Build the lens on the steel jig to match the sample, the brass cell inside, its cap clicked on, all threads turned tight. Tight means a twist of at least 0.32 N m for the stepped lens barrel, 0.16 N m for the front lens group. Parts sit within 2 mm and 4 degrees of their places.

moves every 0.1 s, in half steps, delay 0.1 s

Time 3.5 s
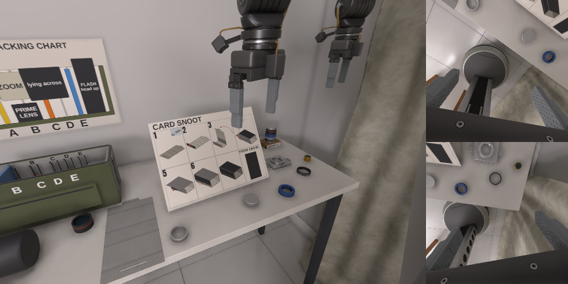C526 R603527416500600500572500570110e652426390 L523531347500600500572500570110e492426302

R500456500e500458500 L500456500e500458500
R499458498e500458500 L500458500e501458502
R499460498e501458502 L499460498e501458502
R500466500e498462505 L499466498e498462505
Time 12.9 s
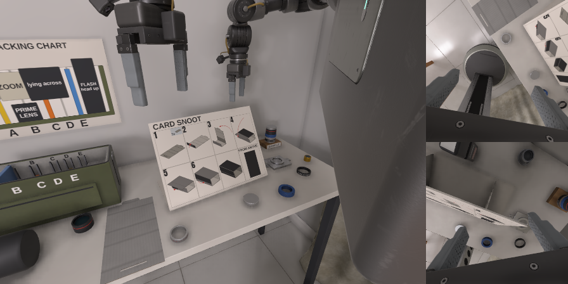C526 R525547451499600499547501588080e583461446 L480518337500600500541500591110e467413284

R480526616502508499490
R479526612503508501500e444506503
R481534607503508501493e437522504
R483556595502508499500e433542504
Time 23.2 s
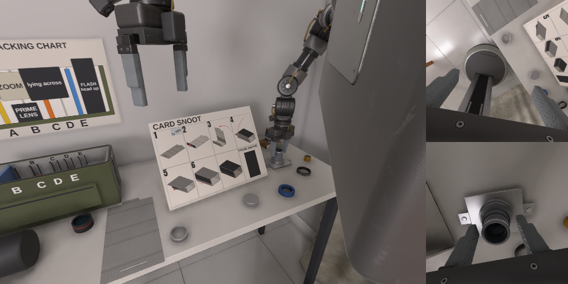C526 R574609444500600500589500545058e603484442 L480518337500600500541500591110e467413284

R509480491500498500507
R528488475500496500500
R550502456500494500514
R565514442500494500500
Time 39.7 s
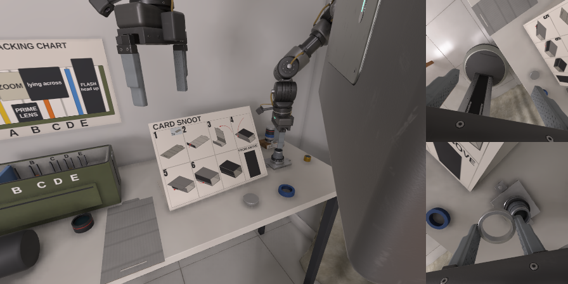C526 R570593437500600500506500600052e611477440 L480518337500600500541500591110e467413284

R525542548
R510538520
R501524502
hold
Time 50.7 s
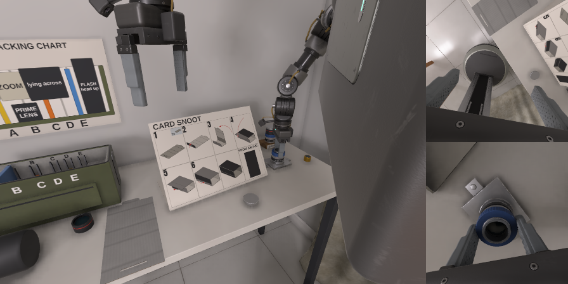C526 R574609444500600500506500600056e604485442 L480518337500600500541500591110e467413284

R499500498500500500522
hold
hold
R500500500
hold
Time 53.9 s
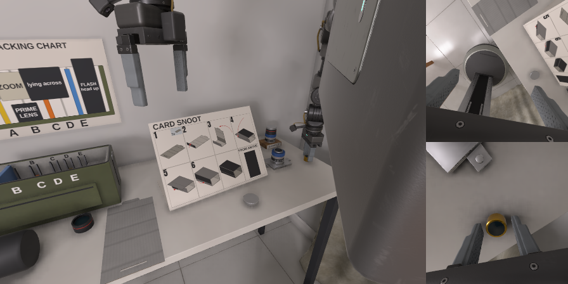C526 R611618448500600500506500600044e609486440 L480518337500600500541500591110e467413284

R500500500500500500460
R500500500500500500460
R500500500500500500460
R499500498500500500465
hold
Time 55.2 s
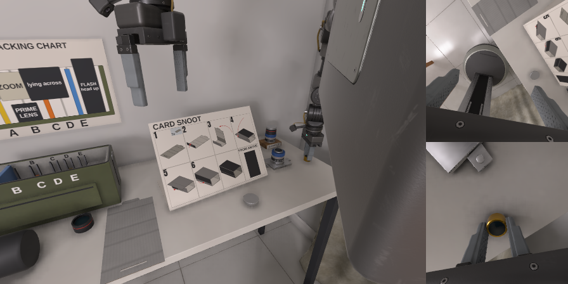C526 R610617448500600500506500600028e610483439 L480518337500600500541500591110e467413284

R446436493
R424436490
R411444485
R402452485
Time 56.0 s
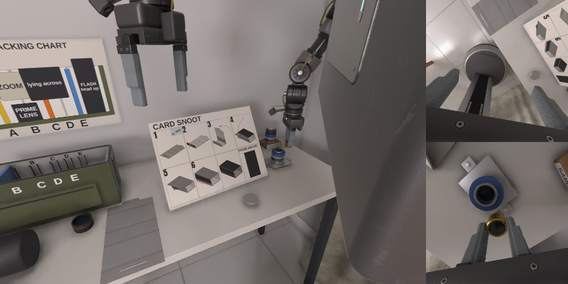C526 R580596444500600500506500600028e612474439 L480518337500600500541500591110e467413284

R469514495
R490518498
hold
hold
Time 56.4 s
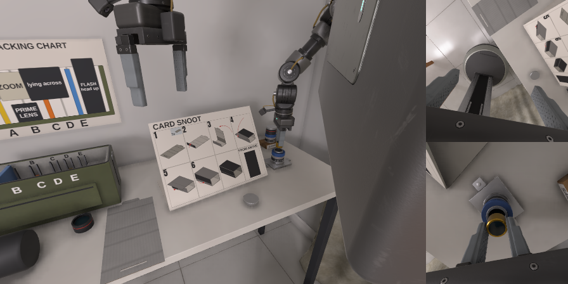C526 R574597444500600500506500600028e610477440 L480518337500600500541500591110e467413284

hold
hold
hold
R500510500
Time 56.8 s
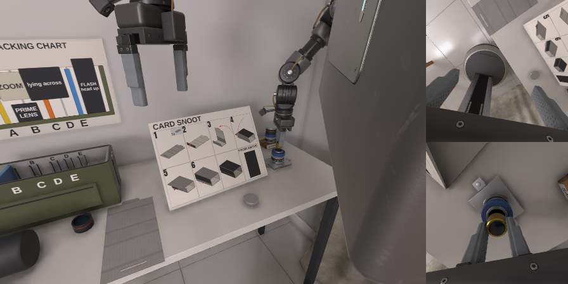C526 R574597444500600500506500600028e610477440 L480518337500600500541500591110e467413284

R500518500
R500520500
R500514500
R499508498
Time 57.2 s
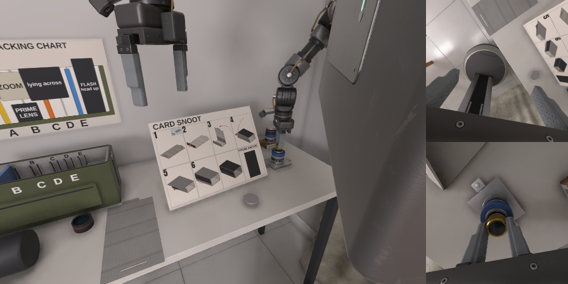C526 R574601444500600500506500600028e608479441 L480518337500600500541500591110e467413284

R497502499
R499500498
R503500496
R504500500
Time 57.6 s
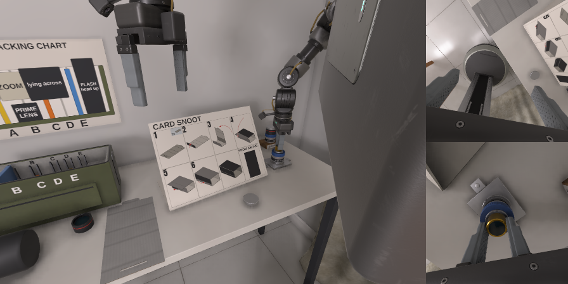C526 R573601444500600500506500600028e608480441 L480518337500600500541500591110e467413284

R504502503
R501504502
R500508500
R500512500
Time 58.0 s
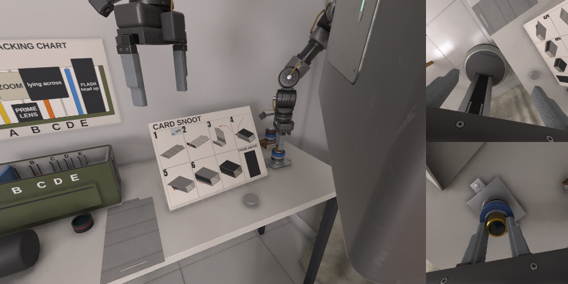C526 R574602444500600500506500600028e608480441 L480518337500600500541500591110e467413284

R500512500
hold
R500502500
hold
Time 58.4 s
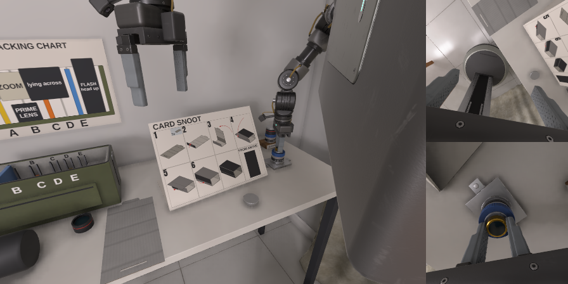C526 R574604444500600500506500600028e607482441 L480518337500600500541500591110e467413284

hold
hold
R500500500500500500522
hold
hold
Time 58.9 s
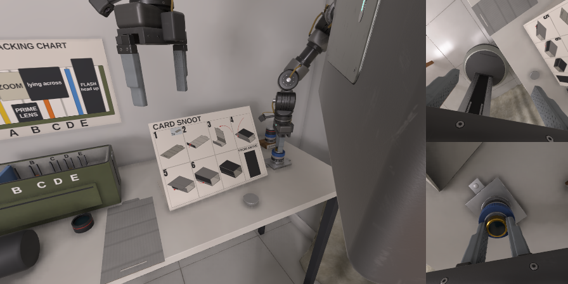C526 R574604444500600500506500600029e607482441 L480518337500600500541500591110e467413284

hold
hold
hold
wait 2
R499482498
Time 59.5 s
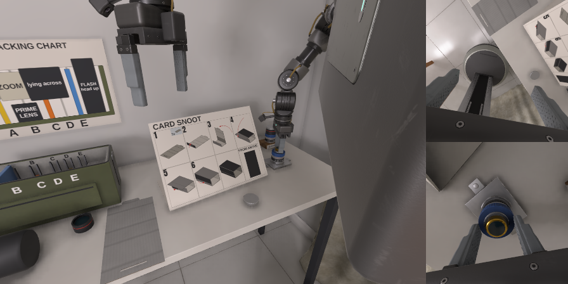C526 R574604444500600500506500600050e607482441 L480518337500600500541500591110e467413284

R497462495500496500503
R487438477500480500500
R473428453500458500506
R456444428500436500500
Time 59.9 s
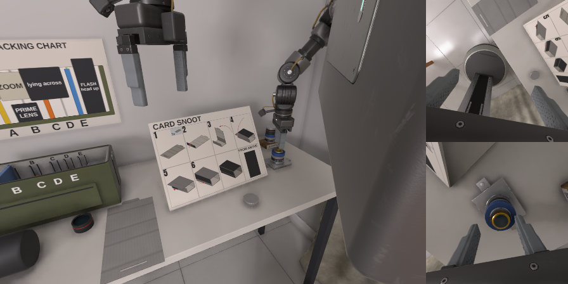C526 R571593439500600500492500600056e610476440 L480518337500600500541500591110e467413284

R443472410500418500504
R435494398500408500500
R433504399500406500504
R433506399500406500500
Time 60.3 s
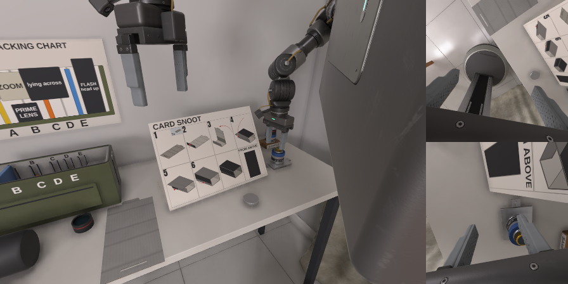C526 R559590421500600500437500578064e604483442 L480518337500600500541500591110e467413284

R435506398499406498504e405578515
R435504398500406500500e388578507
R432504400500404500503
R429506403500404500500e350572488
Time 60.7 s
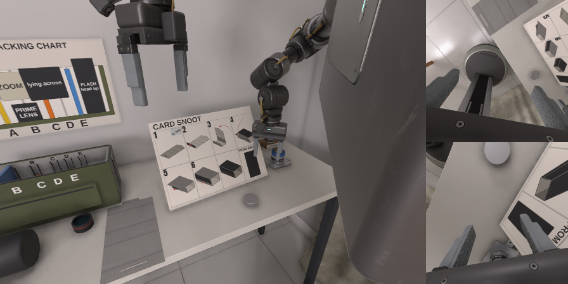C526 R546591400500600500402500522071e583499444 L480518337500600500541500591110e467413284

R421506409500404500503e325548482
R417504420500404500500e315516471
R413504426500404500500e315490461
R410504437502404499500e329474454
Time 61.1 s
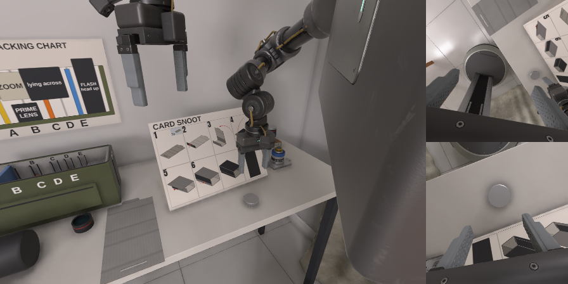C526 R529592384499600500411499455074e547504439 L480518337500600500541500591110e467413284

R405504446502404499503e359480446
R400504453500402500500e394490447
R396506459499404498500
R390504469500402500500
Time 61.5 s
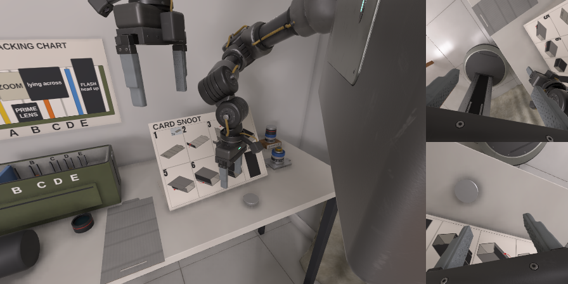C526 R509593374500600500459500409077e522501428 L480518337500600500541500591110e467413284

R386504475500402500500
R383504483498404501500
R382504486498406501500e439476452
R382504490498408501500
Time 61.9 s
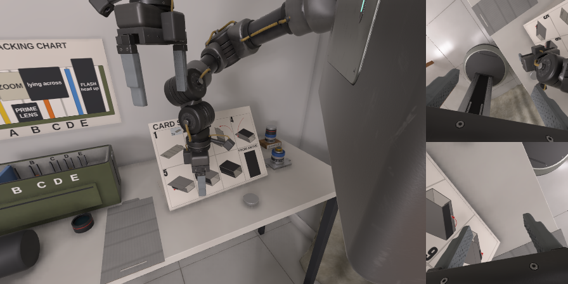C526 R485595370501600500525500403077e509498419 L480518337500600500541500591110e467413284

R380504491501406502500
R382504490501408502500
R382504490501406502500
R384506489498408501500
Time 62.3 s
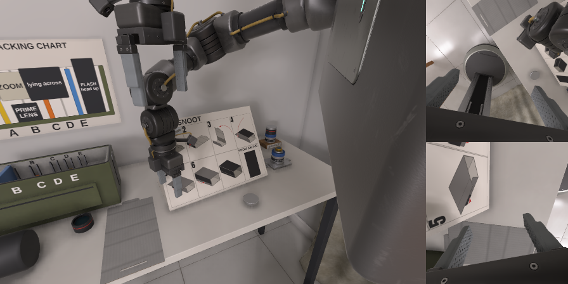C526 R461596368501600500579500438077e496494405 L480518337500600500541500591110e467413284

R395514490498416501500
R429524495501442502500
R464530499501470502500
R492524502
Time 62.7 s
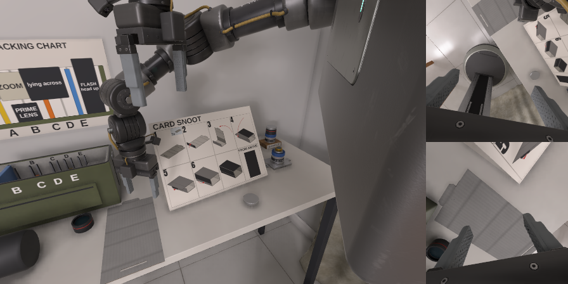C526 R446600367501600500597499476077e489495392 L479518337500600500541500591110e467413284

hold
hold
R500500500
R499500498
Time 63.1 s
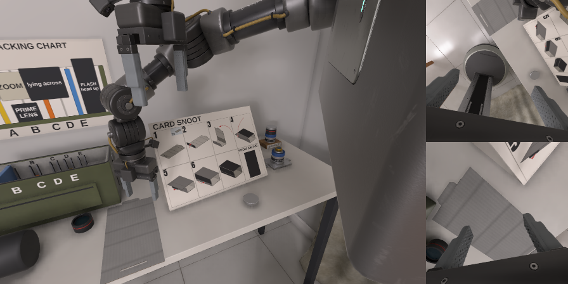C526 R445601367500600500597500477077e489495391 L480518337500600500541500591110e467413284

B504500505
B515500519
B530501537
R491504500 B542502553
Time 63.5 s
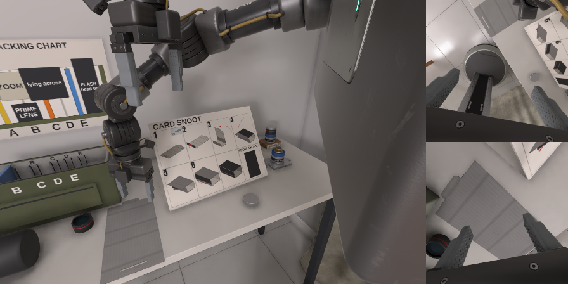C526 R438600364499600500598501482077e478495390 L474518335499600500536500593110e461413282

L481506498 B548503560
R489506496 B547503558
B539502547
R510494497501498502500 B525501529
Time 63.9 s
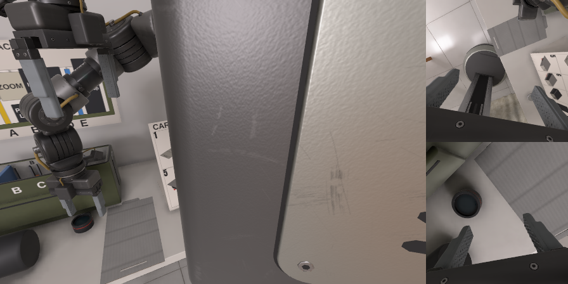C526 R405602348501600500600499498077e445496381 L445519326501600500521500598110e445413272

hold
R518492505499500503500 L525494506
R518492505
hold
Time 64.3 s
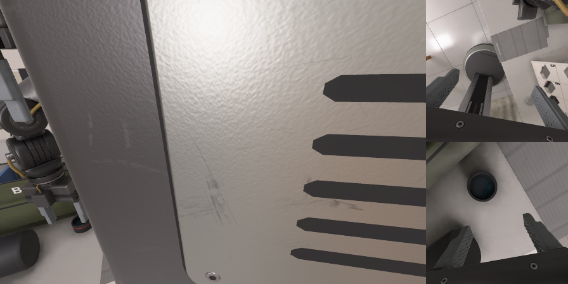C526 R404601347500600500600500500077e441495381 L445518325500600500519500598110e444413271

hold
hold
hold
hold
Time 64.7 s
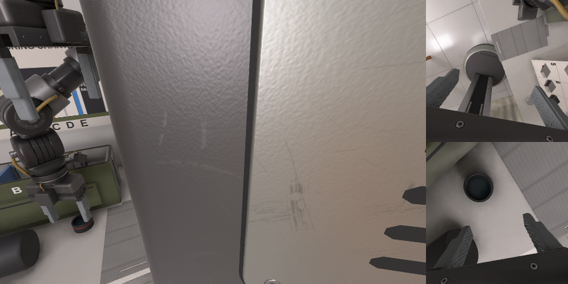C526 R403602346501600500600499500077e441496380 L443519325501600500519500598110e444413271

hold
hold
R498504510
R487516524
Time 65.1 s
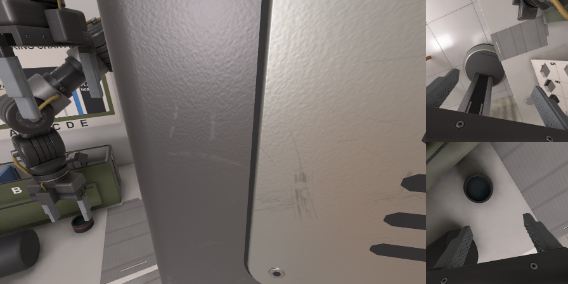C526 R405601347500600500600500500077e441496380 L445518325500600500519500598110e444413271

R480530545
R479534557
R483528553
R492518535
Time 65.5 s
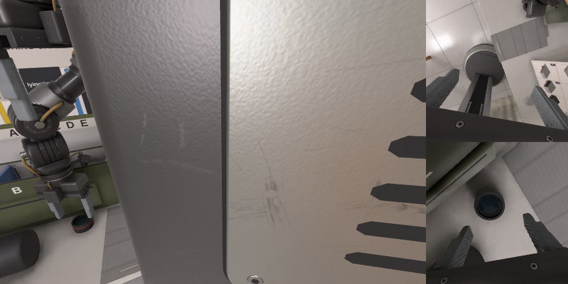C526 R400607357500600500600500500077e442499382 L444519325500600500519500598110e444413271

R497508517501500502500
hold
R497500499
hold
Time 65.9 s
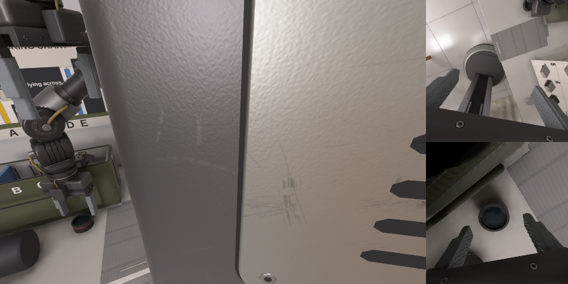C526 R400608359500600500600500500077e443500382 L444518325500600500519500598110e444413271

hold
R498520501
R496540500500500500491
R496552497
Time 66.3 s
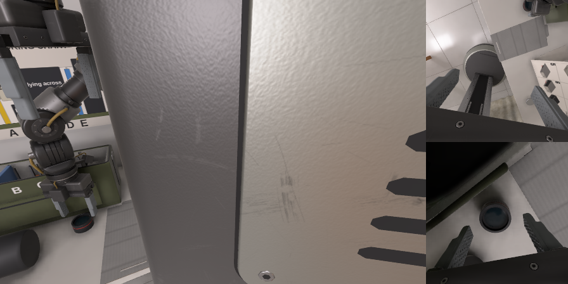C526 R400612359500600500600500500077e443504380 L445518325500600500519500598110e444413271

R495546498
R499532498
R501518502
R500506500
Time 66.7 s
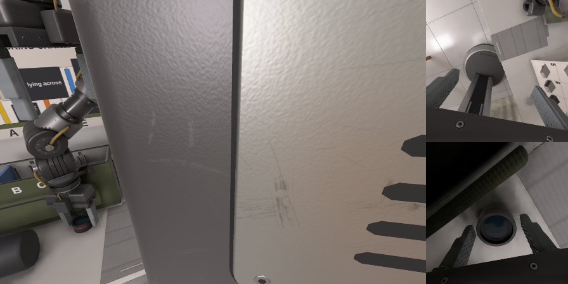C526 R399619359500600500600500500068e444510374 L444518325500600500519500598110e444413271

hold
R500500500
R500500500500500500460
R500500500500500500460
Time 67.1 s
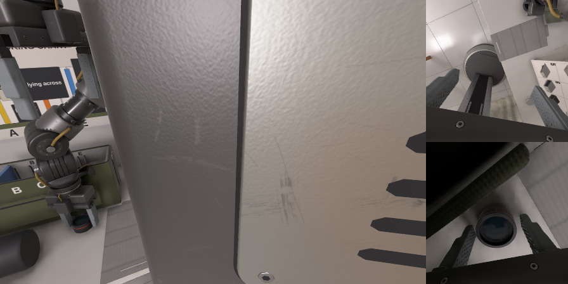C526 R399619359500600500600500500067e445510374 L444518325500600500519500598110e444413271

R500500500500500500460
R500500500500500500460
R500500500500500500490
R500500500500500500490
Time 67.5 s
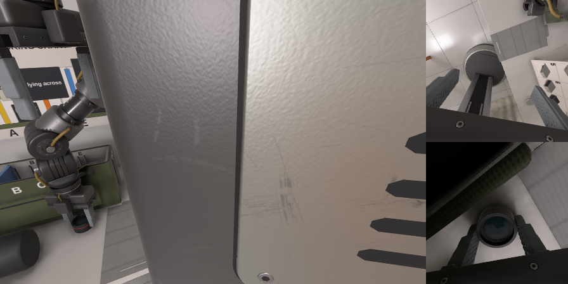C526 R399619359500600500600500500053e445510374 L444518325500600500519500598110e444413271

R500500500500500500490
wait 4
R505488497500502500500
R513474496500504500500
R524448491500510500500
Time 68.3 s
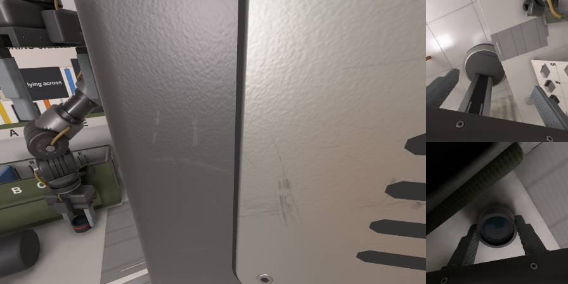C526 R400617359500600500600500499053e444508377 L444519325500600500519500598110e444413271

R533428486500512500500
R540412481500514500500
R543408479499516498500
R545406478499518498500
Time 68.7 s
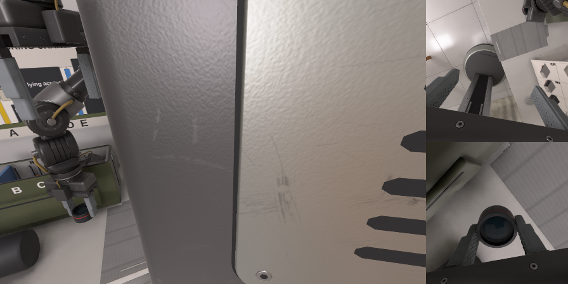C526 R407601355499600500599501489053e443496389 L444518325500600500519500598110e444413271

R544408481499518498500
R542412482499516498500
R538418482499514498500
R531438485502512499500
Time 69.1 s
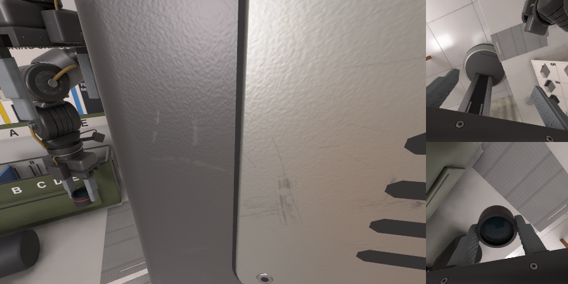C526 R416584351499600499598501478053e444485397 L444518325500600500519500598110e444413271

R520458490502508499500
R509480496
R504492498499502498500
hold
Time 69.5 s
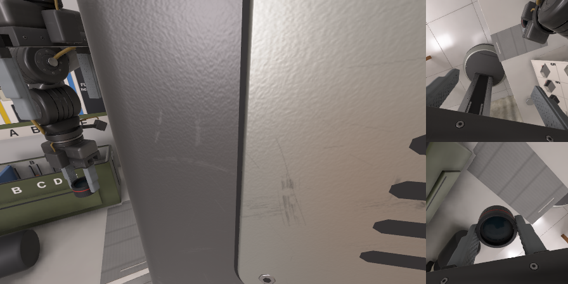C526 R418578350500600500597500474053e444482398 L444518325500600500519500598110e444413271

R500500500
hold
B499500497
B495500488
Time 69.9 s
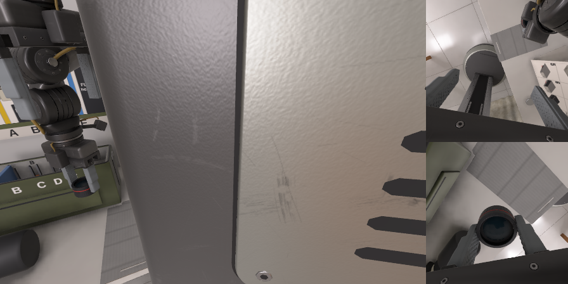C526 R418578351500600500596500474053e445482398 L444518325500600500519500598110e444413271

B489500475
B482501462
R509496505 L509498505 B477501451
R509496505 B472501443
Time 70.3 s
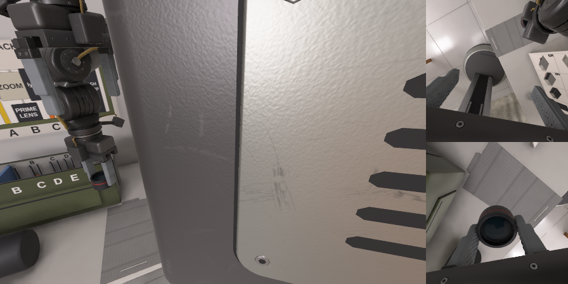C526 R431579362500600500593500463053e463482406 L454519334500600500530500595110e448413280

L507498501 B469502436
B467502429
R501498497 B466502426
B465502425
